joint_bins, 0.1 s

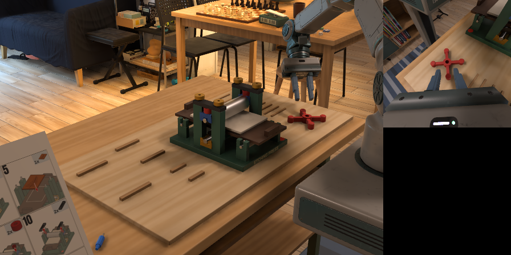R joints 52 64 24 67 -12 97 17, 450 -302 74, -49 50 -71, 71 70 0, 31. Torso joints 542. Base. Camera -227 935 615, 61 -67 -42, -74 -67 -2

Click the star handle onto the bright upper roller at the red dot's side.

128 130 128 127 128 127 128 72 128 128 128 128
